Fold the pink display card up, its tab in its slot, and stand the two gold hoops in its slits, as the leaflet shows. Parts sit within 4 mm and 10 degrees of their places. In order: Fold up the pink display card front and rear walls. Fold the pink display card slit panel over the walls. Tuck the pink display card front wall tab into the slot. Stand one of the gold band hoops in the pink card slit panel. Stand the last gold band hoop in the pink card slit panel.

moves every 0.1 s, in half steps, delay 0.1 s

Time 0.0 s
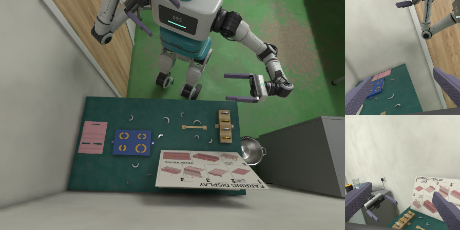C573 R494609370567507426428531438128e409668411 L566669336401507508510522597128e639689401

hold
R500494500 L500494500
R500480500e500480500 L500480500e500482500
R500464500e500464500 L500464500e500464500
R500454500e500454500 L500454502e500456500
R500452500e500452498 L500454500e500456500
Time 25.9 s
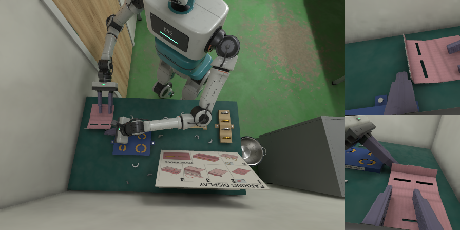C573 R406717315498537407400500503043e414692452 L410719288423564502503500600000e536678301

R500520500
R501518502
hold
hold
L500500506
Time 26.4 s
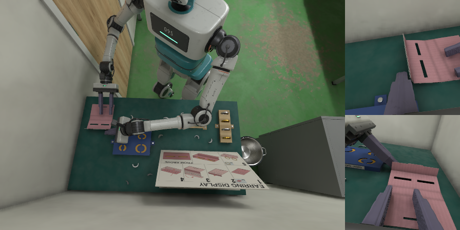C573 R407718315497535406400500503043e415692452 L410719288423564502503500600000e536678301

L500500513
L500500513
L500498511
L499494509
L499490509
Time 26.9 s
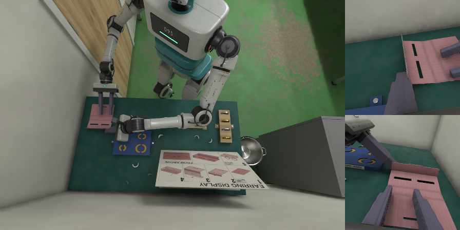C573 R407718315498535406400500503043e415692452 L411718290423564502502501600000e537678301

L500484511
L500480513
L500478517
L499478522
L500482525
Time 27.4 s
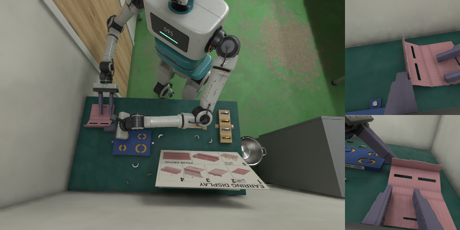C573 R407718314498535406400500503043e415692452 L411713293423564501502501600000e537677300

L500486530
L499494534
L500504536
L501516538
L500520536
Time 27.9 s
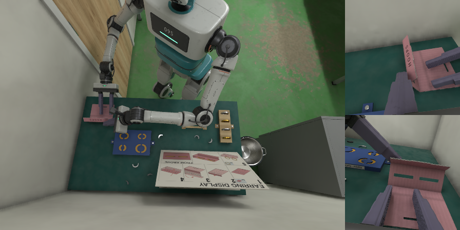C573 R407718315497535406400500503043e415692453 L411710300423563501502501600000e537678301

L499514532
L497506529
L498500530
L498496530
L497496522502500499500
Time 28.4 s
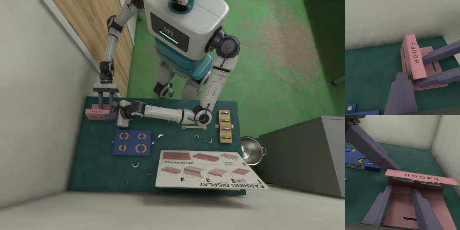C573 R407718315497535406400500503043e415692453 L411712308423564501502501600000e537680303

L498496518
L491488512
L487478511
L486478514
L490486514
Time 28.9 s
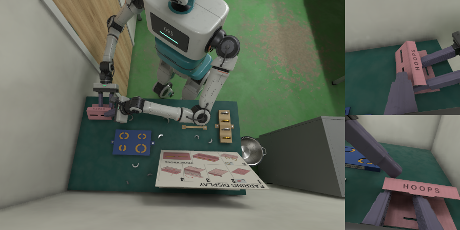C573 R407718315497535406400500503043e415692453 L409708312423564502502500600000e534679303

L494494508
hold
hold
hold
L499498492
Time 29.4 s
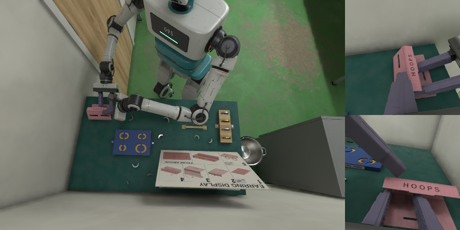C573 R407718315497535406400500503043e415692453 L408707313423564502502500600000e533679303

L499498479
L499500466
L499504460
L499514460
R501516502 L498526465
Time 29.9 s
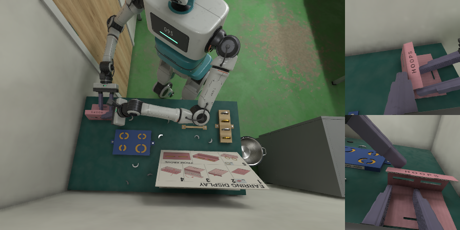C573 R407718315497535406400500503043e415692453 L408707305423564502503500600000e534677302

R501508502 L498538477
R501500504 L499546490
R501496515 L499542498
R500496523 L501530502
R500500523 L501526504
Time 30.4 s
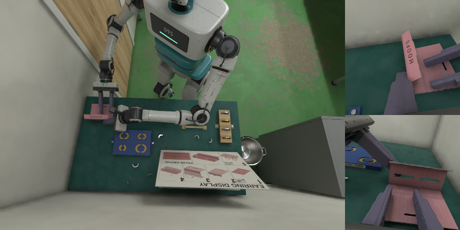C573 R407718318498537407400500503043e415692455 L408716302422563502503500600000e535680303

R498506518 L499526504
R499514509 L499524503
R499520503
R498518501
R499518503
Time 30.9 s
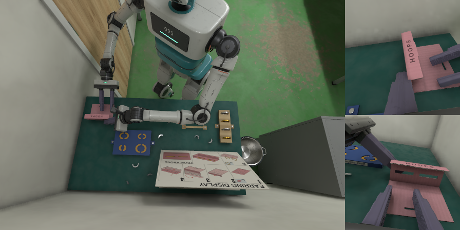C573 R407718320498535407400500503043e415691457 L408716302422563502503500600000e535681304

hold
hold
L503510501
L506504500
L507506495
L508506497
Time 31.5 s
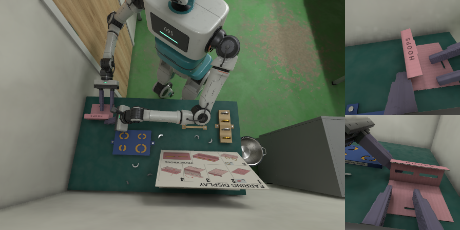C573 R407718320498535406400500503043e415691458 L409717302423564502503500600000e536681303

L505512502
L503516509
L500512513
L500506511
L499504509
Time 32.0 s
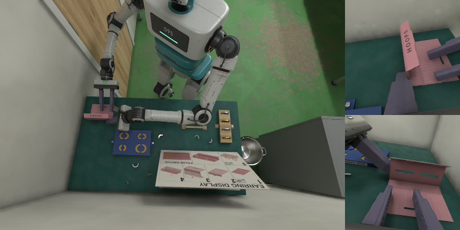C573 R407718320498535406400500503043e415691458 L410719304423564502502500600000e537682304

L499504509
L498500507
L498494507
L498488507
L499484509
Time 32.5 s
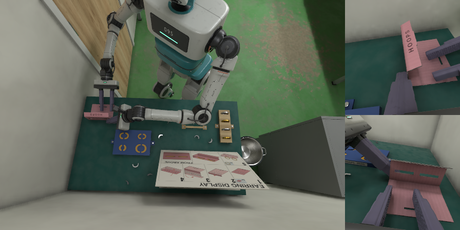C573 R407718320498535406400500503043e415691458 L411718304423564501502500600000e537682304

L500484511
L498482513
L498484518
L497486522
L497490527
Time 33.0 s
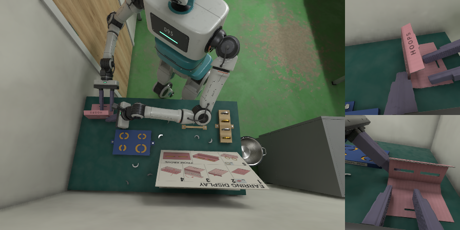C573 R407718320498535406400500503043e415691458 L411715306423564501502501600000e537681304

L497496529
L495504529
L495510527
L496514525
L496520518
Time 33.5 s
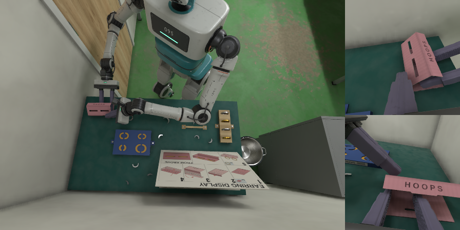C573 R407718320498535406400500503043e415691458 L411713312423563501502501600000e536682305

L496520514
hold
hold
hold
hold
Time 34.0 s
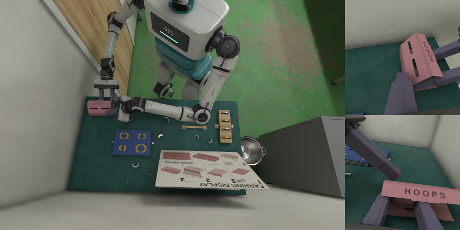C573 R407718320497535406400500503043e415691458 L411713314422563502503500600000e536683305

hold
hold
L497518503499496496500
L496516506499494496500
L495510504501496497500
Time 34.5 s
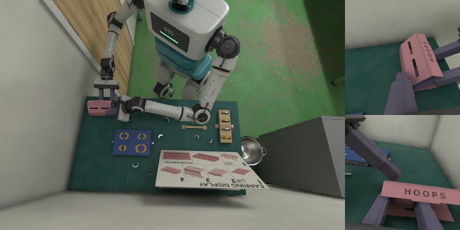C573 R407718320497535406400500503043e415691458 L411713315423563501501500600000e536684306

L494500500
L492494501
L491488503
L492486507
L493486509500500500500
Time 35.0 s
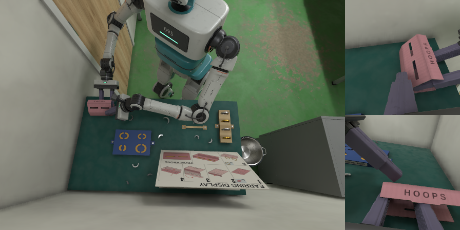C573 R407718320497535406400500503043e415691458 L410712315423564500500500600000e534683306

L495490510
L497492510
L497496510
L498498507
hold
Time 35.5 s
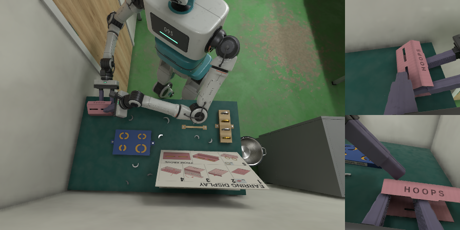C573 R407718320498535406400500503043e415691458 L409709318423564500500500600000e533682306

hold
hold
R501508502
R500500506 L498502501498500501500
R499498526 L499502503487500500500
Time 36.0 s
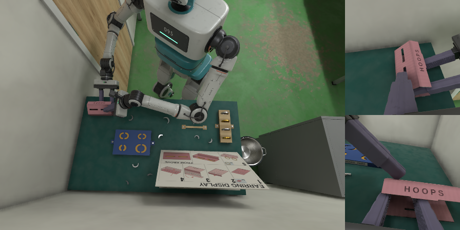C573 R407718320498537407400500503043e415691458 L409709318423564499500500600000e533683306

R498496549502500499481e491468548 L499502504474500499500
R495492570e487452566 L499502504472500499500
R491490575503500501500e484440569 L499504504475500500500
R488482563511496500500e467422550 L501508504477500500500
R487472547521494499500 L502508506475500500500e491496503
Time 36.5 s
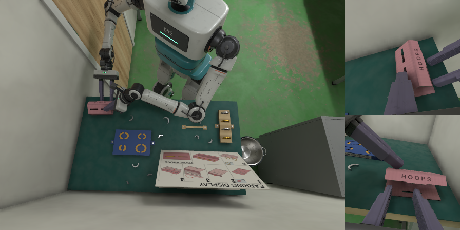C573 R405715338498541409400500502043e410676473 L408710319423562484500524597000e531684308

R487476524519496500500 L499508509477500500500e486474486
R492484501515498501500 L499508504483500500500e484456472
R489484487519498500500 L502506499491500499500e490466478
R487478481525500500500 L501504497
R485478465528500501500
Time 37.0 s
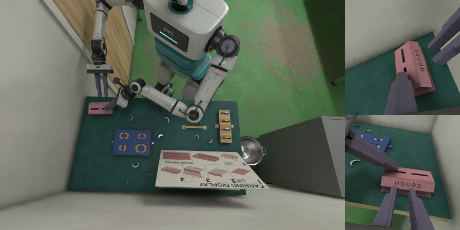C573 R402709338500558419400500500024e403669468 L408711320423559476500537593000e528677304

R488486447525500500500
R491496431523500500500
R495504425520500502500
R498512439513500502500
R497522463509500501500 L502500499502500499500
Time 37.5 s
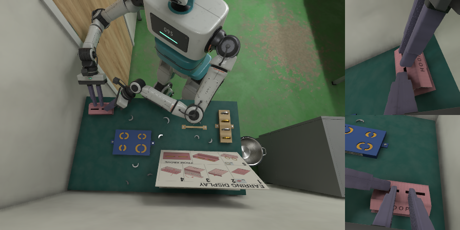C573 R400709321500573432400500499024e400677440 L408711320423559476500537593000e528677304

R498526482 L504492499515500499500
R499524492 L504484501528500501540
R499516498 L504486505524500502540
L505494507517500500540
L508500512519500500540
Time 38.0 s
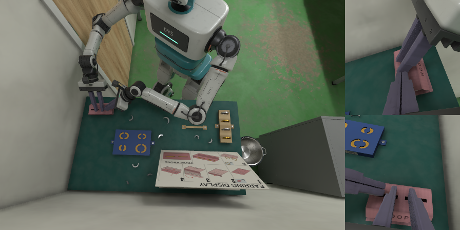C573 R399713319500574433400500499025e401679437 L410709321423563487499520598023e531676302

L509500514522500501540
L508500512519500500540
L507502508513500500540
L503500503506500500529
L501500502
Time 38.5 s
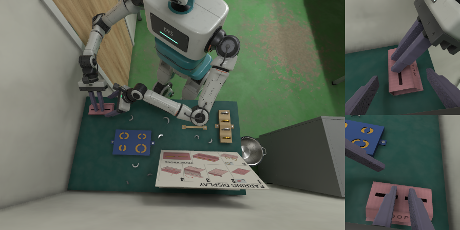C573 R399713319500574433400500499024e401679437 L412709324423564496499506600110e534677301

hold
hold
hold
L498518501
L494536500500498500500
L494540500
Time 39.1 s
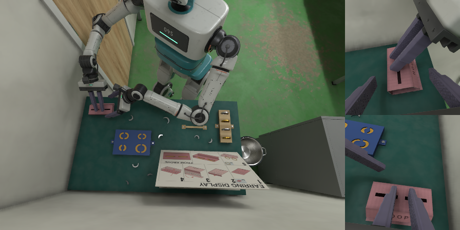C573 R399713319500574433400500499025e401679438 L411713324423564495499506600110e534679303

L496536501500498500476
L499522496
L499508496500500500462
R500500500 L499502492
R500500500500498500500 L500500489
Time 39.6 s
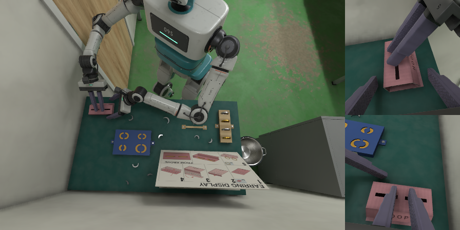C573 R399713319500574433400500499024e401679438 L411718323423564495498506600083e534681304

hold
R500500500500498500500
hold
L499500498500500500494
hold
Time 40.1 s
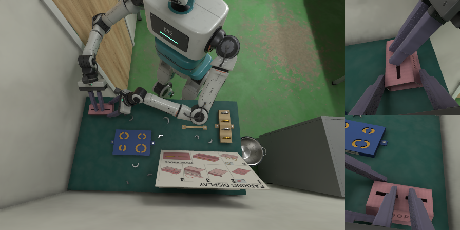C573 R399713319501574433400500498024e400678438 L411718322423564495498506600072e534680304

L500500500
hold
R501504502 L501500502500500500496
R501506502
R499508504 L499500503500500500494
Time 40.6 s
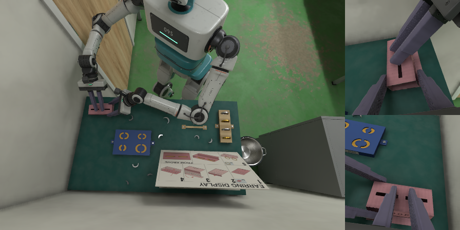C573 R399713319501574433400500498025e400678438 L411718322423564494498506600063e534680304

R499508504
R501508502 L499500504
R501508502
hold
hold
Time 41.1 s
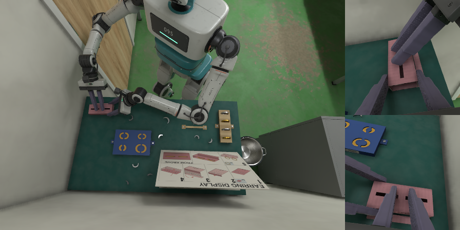C573 R399713320501574432400499498025e400678439 L411718322423564494498506600058e534680304

L501500502500500500490
hold
hold
hold
hold
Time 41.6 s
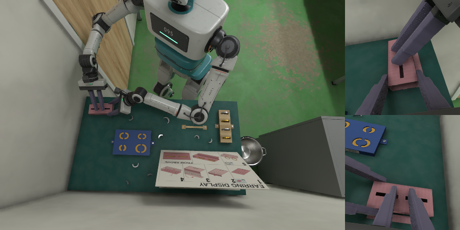C573 R399713320501574432400500497025e400678439 L411718322423564494497506600057e534681304

R500508500
hold
hold
R500510500
hold
R500512500
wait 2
R500510500 L500500500500500500510
R500508500 L500500500500500500503
R500504500
R500502500
L500502500
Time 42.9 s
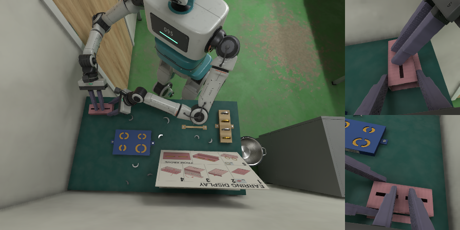C573 R399713320501574433400500497025e400678439 L411718322423564494498506600060e534681304

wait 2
R500504500 L499502498
R500506500
R500508500
R500512500
hold
R500514500
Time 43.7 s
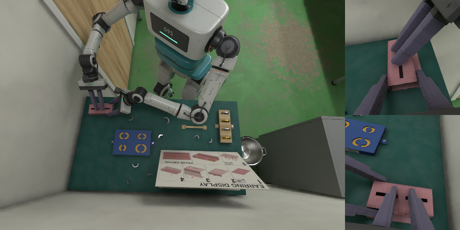C573 R399713320501573432400500498025e401678439 L411718322423564494497506600060e534681304

hold
hold
L499500498500500500518
hold
hold
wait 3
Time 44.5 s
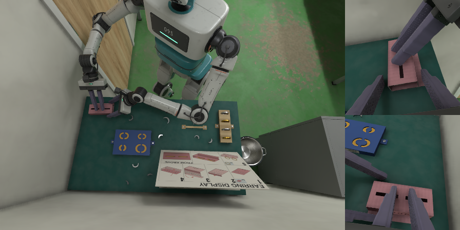C573 R399713320501573432400500498025e401679439 L411717322423564494497507600078e534681304

R500506500 L502494499503500497500
R500492500 L508480499506500492500
R501470515502502499540 L524462496505500485460e496462476
R503446539500508500540 L546446492503496480460e499450468
R506442564498512501540 L571448485498492475460
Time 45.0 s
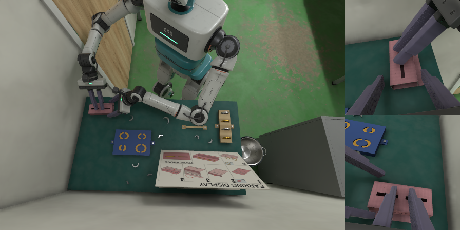C573 R399709322501574433400500499024e399676442 L415711321429570496497504600078e533673299

R508454582498512501540 L591462476489490474500
R506462589497514499540 L604472470484488474468
R506464589496514499536 L608474468482488472500
R508468576497512499500 L609476468481486471500
R505478551500508500500 L611478467481486471500
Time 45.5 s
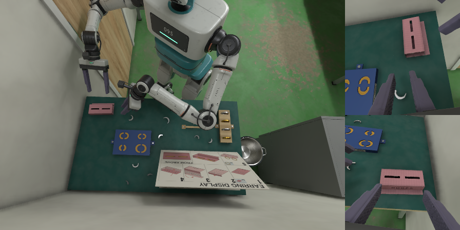C573 R401697345491572431401500512096e399662467 L441701314448583479489517598030e540663292

R503490527500504500500 L612484469483488470500
R501496510 L613488473485492469500e527456480
L614492475487496469500e536432475
L615498476491496467500e542418475
L617502478492496467500e543414483
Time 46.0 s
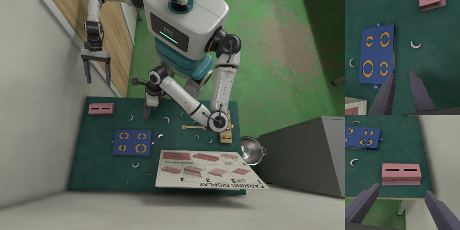C573 R402695351489572431401500515096e399658470 L472697307474589463489535593030e550648286

L618502480491496467500e546418486
Re499502498 L619504481494498466500e545422495
L618506486500498464500e547428500
L617504488504498464500e549440506
L616506493508498463500e551456507
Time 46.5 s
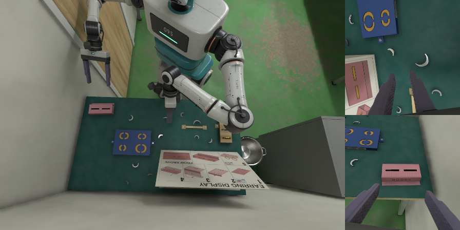C573 R402694351490572431401500515096e399658470 L505698302503591459499541591030e564628285

L615504495510498463500e549474508
L613506496508498463500e546476509
L612508499511496466500e553484513
L609508504517494469500
L608512506522492471500
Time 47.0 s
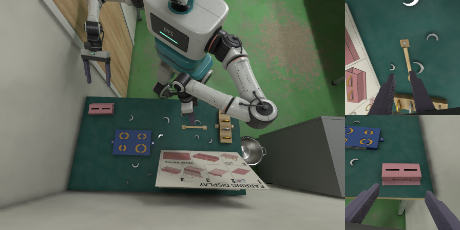C573 R402695351490572431401500515096e399658470 L536699301533589468509531595030e580624288

L607516509525492474500
L603516510526490478500
L600516512524490479500
L582514511521492480500
L558508509514494486500
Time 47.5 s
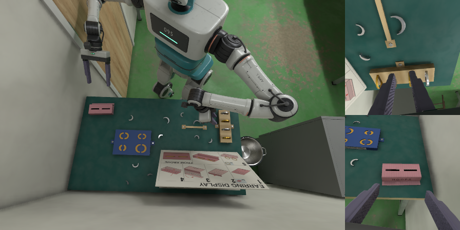C573 R402695351490572431401500515096e399658470 L565704304554584492505506600030e601631297

L533504503508496493500
L513502502
hold
L497500499499500498500
hold
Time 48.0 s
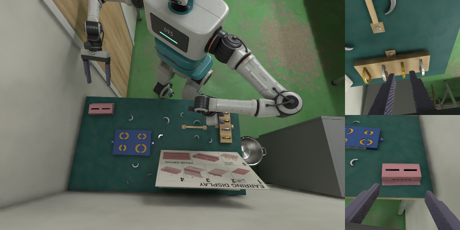C573 R402695351489572431401500515096e399658470 L571705305558581498503500600030e604632298

L500500500
hold
hold
L500498500
hold
hold
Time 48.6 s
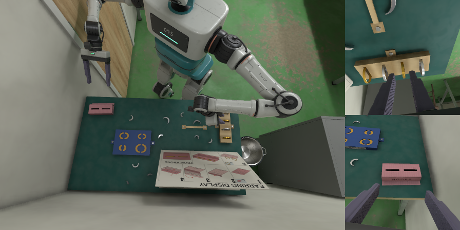C573 R402695350489572431401500515096e399658470 L571704304559581498503500600030e604632298

hold
L507510502
L513522502
L516534503
L518540502
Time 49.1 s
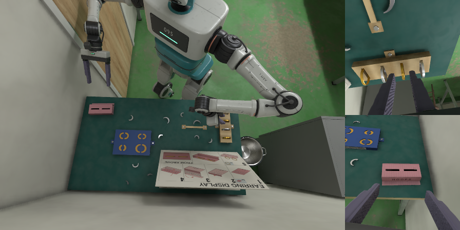C573 R402695351489572431401500515096e399658470 L573709305559581498503500600030e606634299

L513534500
L506524500
L503514501
hold
hold
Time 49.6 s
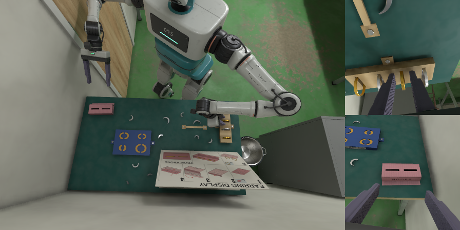C573 R402695351489572431401500515096e399658470 L575715305559581498503500600030e606635300

L499500498500500500470
hold
L500500500
hold
hold
hold
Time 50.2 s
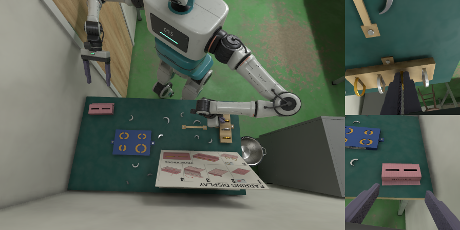C573 R402695351489572431401500515096e399658470 L575715305559581498503500600006e606635300

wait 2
L500484500
L498466501
L491444499e506484504
L478434497497500503500e495480498
L443452495488504508500e461472473
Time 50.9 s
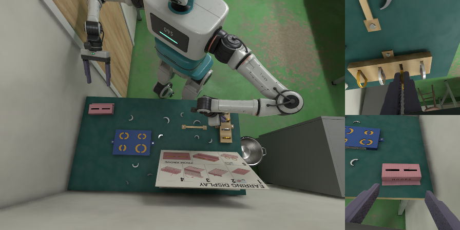C573 R402694351489572431401500515096e399658470 L574705305558582498503501600006e607633301

L410476491479508514500
L392488489479510518500
R500500500 L388492489478510521500
L386494489478508521500e398470464
L385494492478508523500e396452477
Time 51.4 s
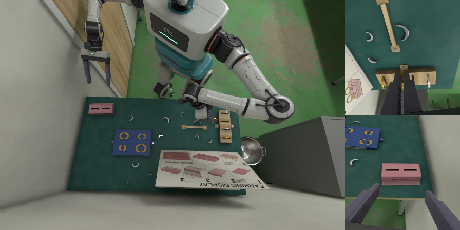C573 R402695351489572431401500515096e399658470 L548699302545587477509521597006e582624288

L385494494481508526500e409458488
L385496498487506528500e425478492
L384498501490502533500e437490497
L384498501491502535500e447492500
L384496501493502534500
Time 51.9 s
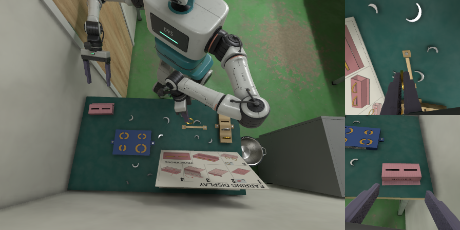C573 R402695350489572431401500515096e399658470 L515698301520590463505537593006e560617286

L383496505493502534500
L384498507495502534500
L383498510499502532500
L384498513504502530500
L385498515507502532500
